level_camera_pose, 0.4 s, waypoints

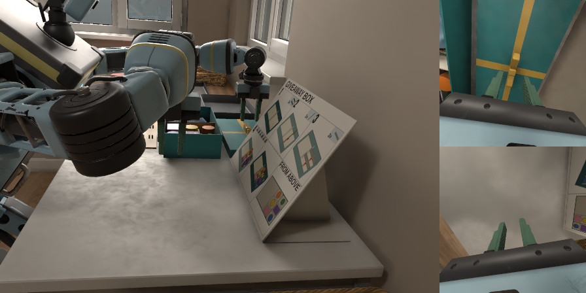R -84 293 747, -1 100 1, 99 1 14, 29. L 131 358 1261, 0 100 0, 99 0 14, 40. Base. Camera 444, 3 35 94, 100 -7 0
R479573437499600501599501514029 L533590565500600500599500514040 B500500500

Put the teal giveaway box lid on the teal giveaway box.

L532598565500600500599500515030
